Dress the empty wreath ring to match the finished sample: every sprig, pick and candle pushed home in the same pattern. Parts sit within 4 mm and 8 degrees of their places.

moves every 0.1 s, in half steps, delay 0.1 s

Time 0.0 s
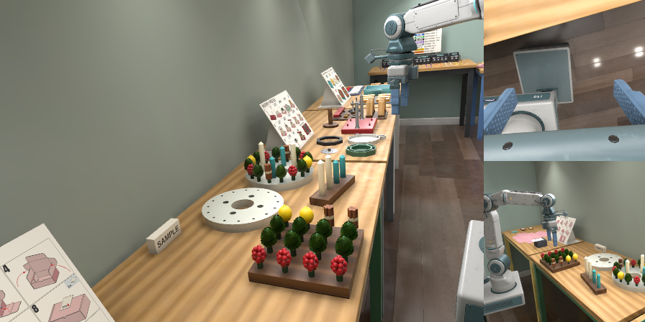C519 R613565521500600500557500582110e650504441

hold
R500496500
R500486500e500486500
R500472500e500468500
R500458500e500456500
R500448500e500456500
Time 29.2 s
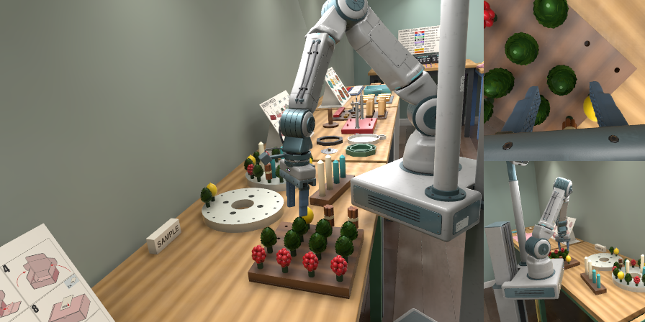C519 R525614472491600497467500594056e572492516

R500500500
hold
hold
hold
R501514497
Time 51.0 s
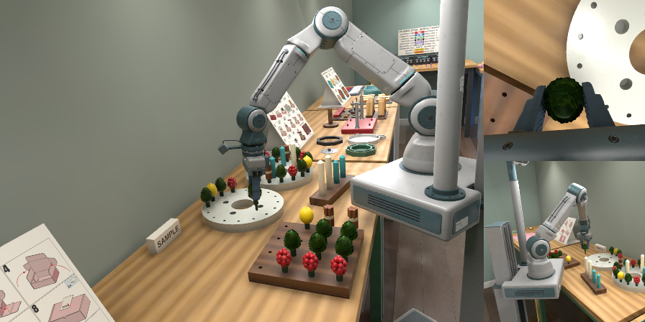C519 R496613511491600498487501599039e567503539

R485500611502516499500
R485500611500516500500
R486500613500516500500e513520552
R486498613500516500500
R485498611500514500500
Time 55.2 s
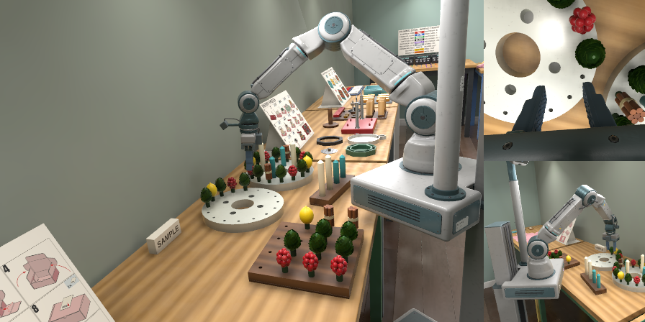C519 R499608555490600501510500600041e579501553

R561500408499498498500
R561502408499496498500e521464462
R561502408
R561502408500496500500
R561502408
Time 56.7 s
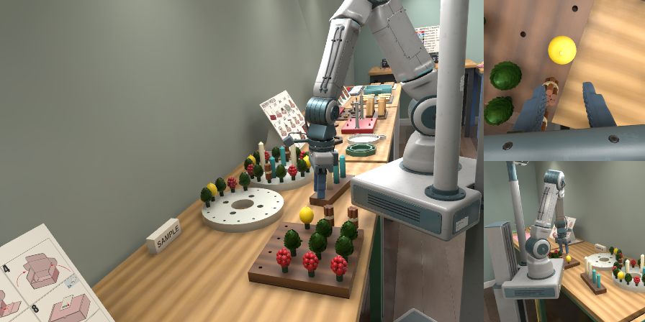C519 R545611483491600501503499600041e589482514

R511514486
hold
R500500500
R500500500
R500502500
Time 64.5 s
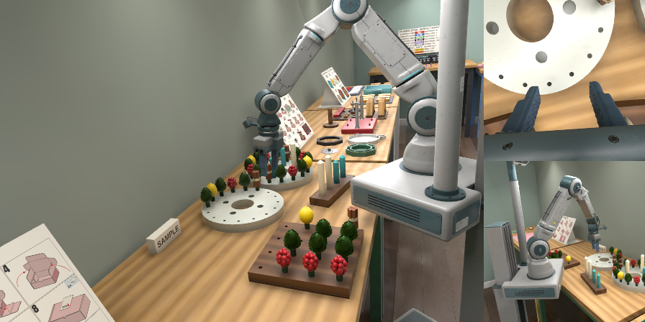C519 R514608531493600506563500577055e582490534

R540504394499514498500
R541504396500514500500
R542504398500514500500
R541504396500514500500
R540506394499514498500
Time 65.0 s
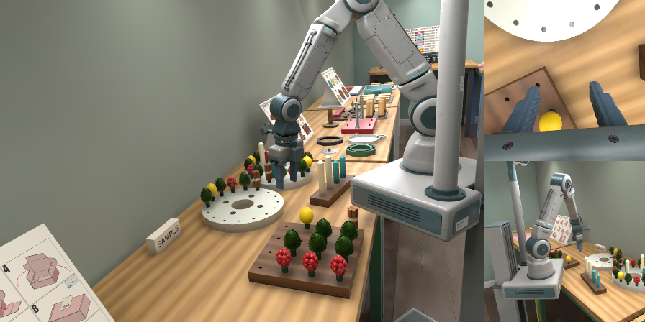C519 R525609503494600507573500568055e583485518

R540506394499514498500
R543504395500512500500
R541504396500510500500
R540506399498510501500
R536510408498508501500e493506459
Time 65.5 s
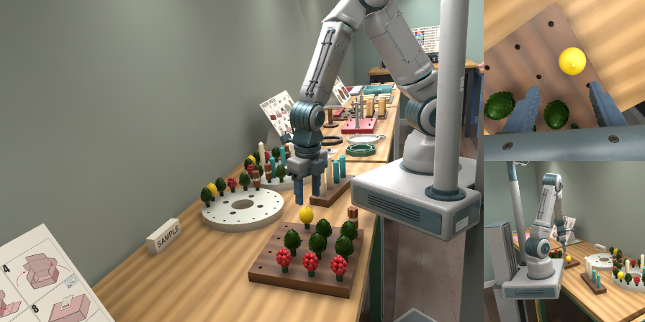C519 R535610475494600508580500560055e584485504

R528516432500504500500
R518520460
R507514483
R502506495
hold
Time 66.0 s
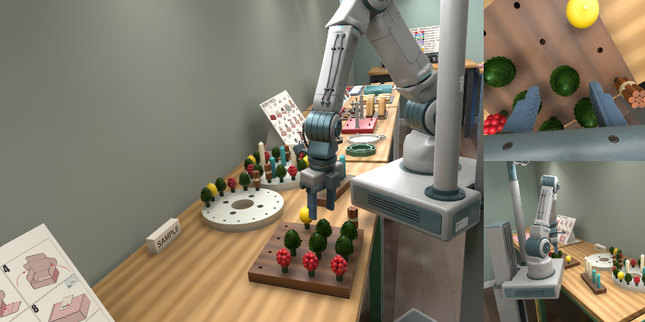C519 R539614465494600508581500558055e581487498

hold
hold
hold
R501514502
R503532501
R502550499
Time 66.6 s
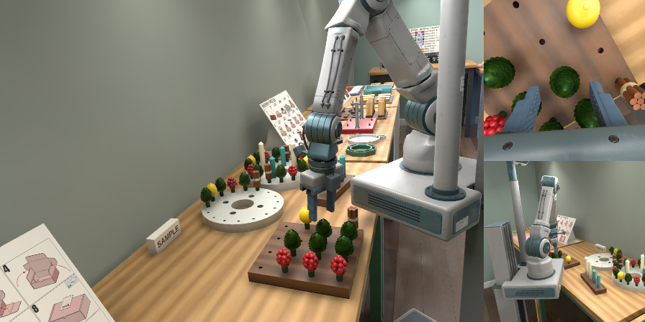C519 R539617465494600508581500558055e579488497

R502560499
R501556502
R501540502
R500520500
R502506499
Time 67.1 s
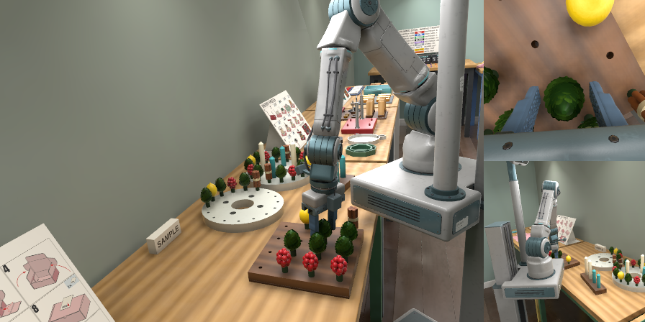C519 R539629465495600508581500559055e572494491

hold
R501500502499500498460
R500500500499500498460
R500500500500500500460
R500500500500500500490
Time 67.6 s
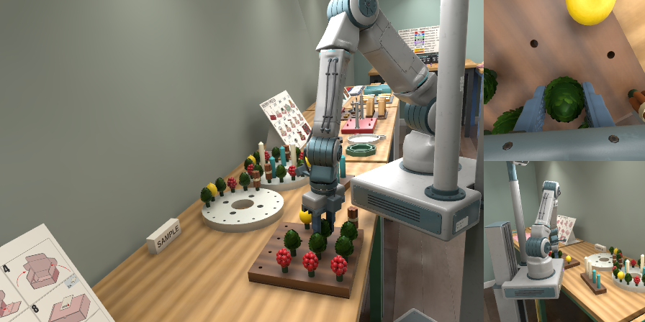C519 R539629465495600507581500558039e571494492

R500500500500500500490
R500500500500500500490
hold
hold
hold
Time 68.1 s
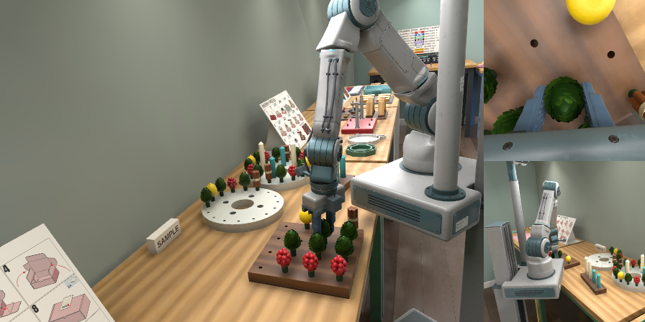C519 R539629465495600507581500559039e571494492

hold
R501480502
R498458501
R498430501
R496410506
R493404526
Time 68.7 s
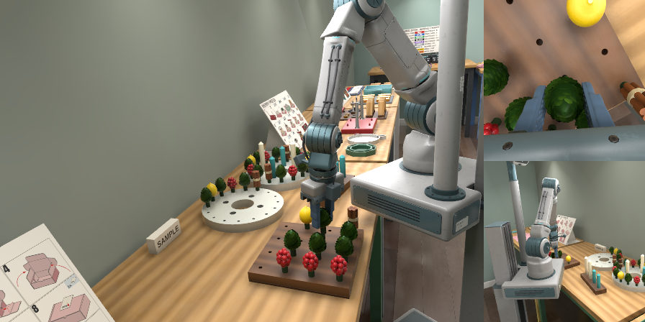C519 R539616465495600507581500559039e580487498

R485412550
R474436576
R468462595500498500500
R466486605
R465498608
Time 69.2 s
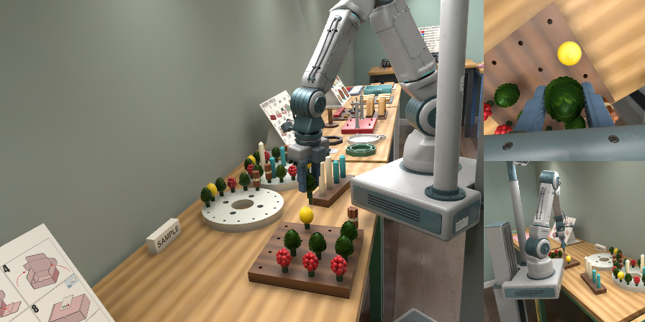C519 R533601486495600507580500559039e591481510

R465506608
R465508608500498500500
R465508608
R467508607
R465510608e484516553
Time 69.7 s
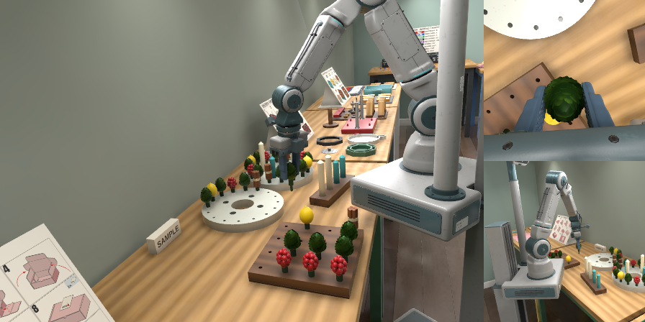C519 R524603514495600507580500560039e588483521

R465510608501498502500
R466510609
R467508607500498500500
R467510607
R466514605
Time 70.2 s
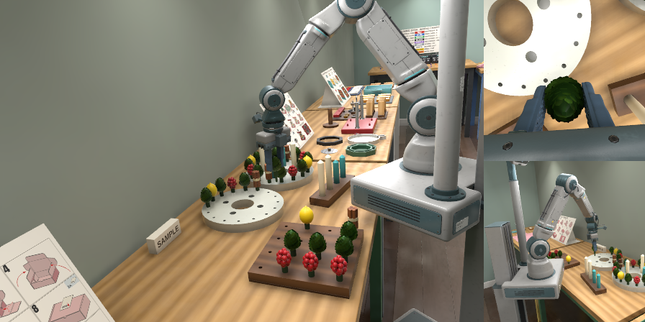C519 R515605542495600506579500561039e583489535

R468530597
R474544581
R485550550
R492542520
R499524503503498501500
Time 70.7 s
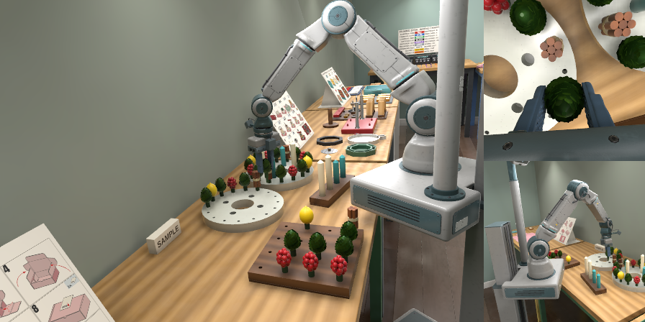C519 R509616560495600506579500561039e576498545

hold
R502500499500500500500
hold
R500502500
R499510498
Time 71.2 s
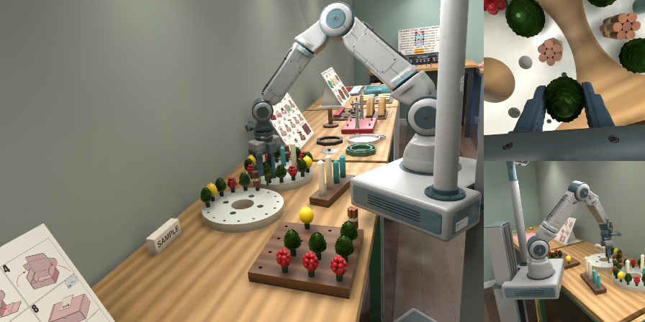C519 R509617560495600507579500562039e575499545

R501520497
R502530499
R500532500
R500532500
R500530500
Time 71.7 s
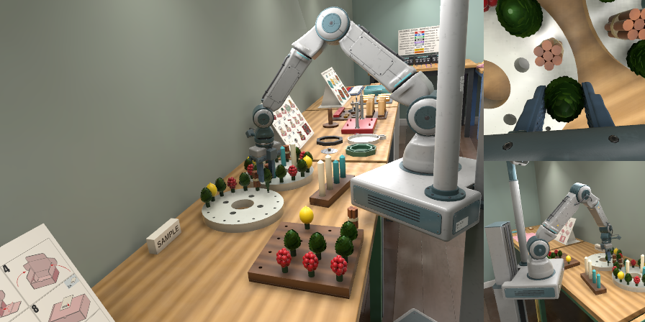C519 R509624560495600507579500562039e572502546

R502530499
R502526499
R500516500
hold
hold
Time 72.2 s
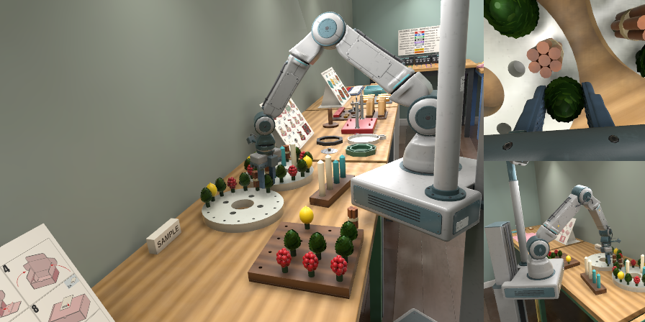C519 R509628560495600507579500562039e569505547

R501506502500500500515
hold
R500504500
hold
hold
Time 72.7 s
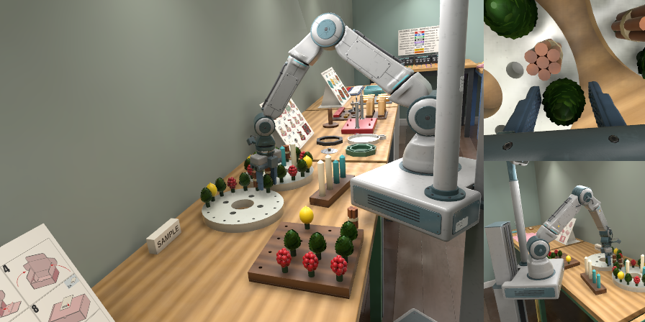C519 R509629560495600507579500562054e569505547

hold
hold
R500482500e513492507
R499462498e521482503
R502438490500502500500
R501426470
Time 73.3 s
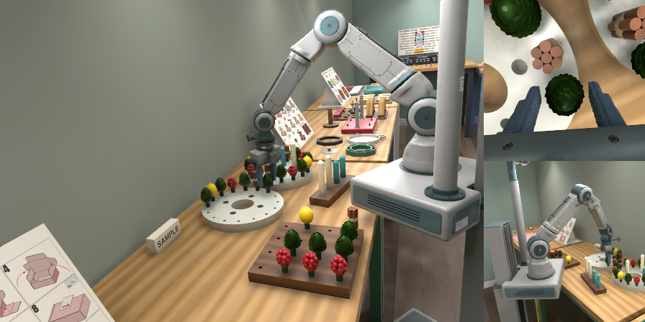C519 R509622559495600507579500561054e573501546

R500432442500504500500
R501450414500506500497
R502472398499508498500
R502486394499508498500
R501496392500510500500
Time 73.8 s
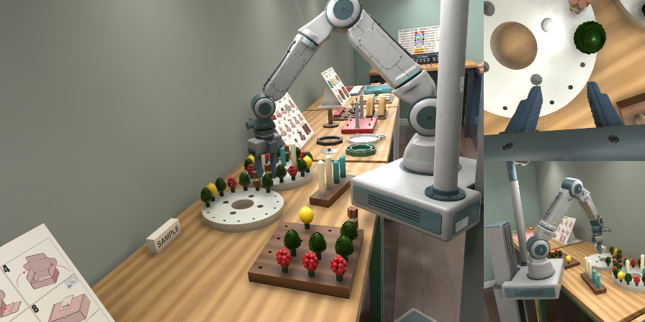C519 R510610537495600507582500557051e576493533

R501500392500510500500
R502500389500508500500
R503500391500508500500
R502500394500510500500
R502502394500510500500
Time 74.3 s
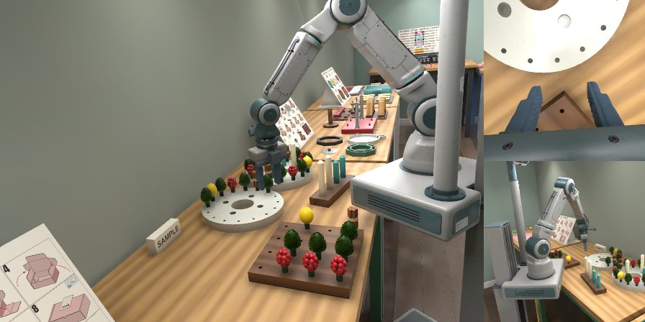C519 R510610508496600508587500549051e574491518

R501502392500510500500e485506454
R502500389500510500500
R502500389498510501500
R503500391500508500500
R501500392500508500500
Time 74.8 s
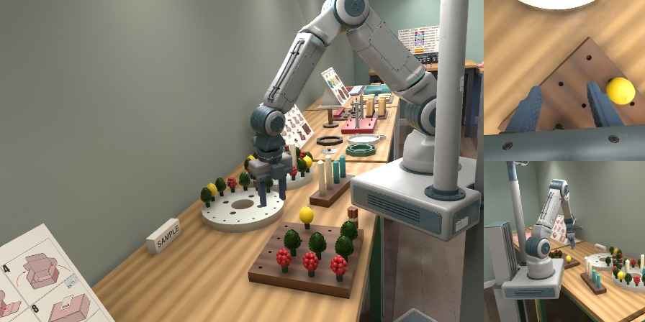C519 R510611479496600509591500541051e570494504

R501502392500508500500
R500502390498508501500
R501502392500508500500
R501502396500506500500
R503504404500504500500
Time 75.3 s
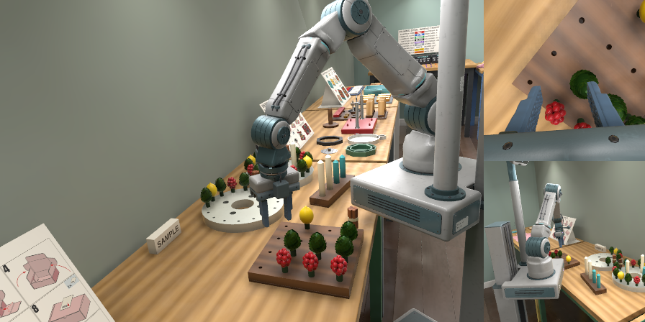C519 R510611450497600509594499535051e566500488

R502512429
R502518459
R501514484
R498504496
hold
